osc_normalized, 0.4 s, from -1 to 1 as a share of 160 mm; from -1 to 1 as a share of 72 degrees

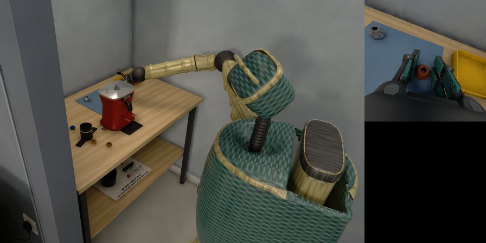R 931 -614 48, 76 -11 -64, -15 -99 0, 37. Base. Camera 58 809 991, 24 -79 -57, -93 -35 10

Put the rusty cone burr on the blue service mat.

[0.002, 0.000, -0.050, 0.000, 0.000, 0.000, 0.52, 0.000, 0.000, 0.000]
